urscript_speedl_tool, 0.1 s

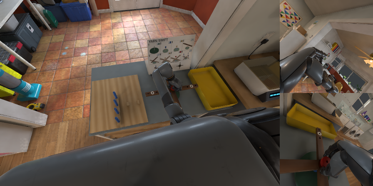R 264 676 411, 0 100 1, 93 0 -36, 32, tips 16 20 124, 25 69 125, 6 68 124, -14 43 56. L -537 5 204, -10 -1 100, 97 23 10, 96, tips 17 13 122, 29 -106 123, 6 -107 125, -18 -107 121. Base. Head -13 62. Camera 777, 0 88 48, 100 0 0

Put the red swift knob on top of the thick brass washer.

speedl(in_tool([0.000, 0.000, 0.000, 0.00, 0.00, 0.00]), a=5) # right
rq_move(163) # right
set_thumb([0.000, -0.011, 0.001]) # right
set_index([0.001, 0.012, 0.001]) # right
set_middle([0.000, 0.011, 0.001]) # right
set_ring([0.000, 0.000, 0.000]) # right
speedl(in_tool([0.000, 0.000, 0.000, 0.00, 0.00, 0.00]), a=5) # left
rq_move(0) # left
set_thumb([0.000, 0.000, 0.000]) # left
set_index([0.000, 0.000, 0.000]) # left
set_middle([0.000, 0.000, 0.000]) # left
set_ring([0.000, 0.000, 0.000]) # left
set_base([0.000, 0.000, 0.00])
set_head([0.00, 0.00])
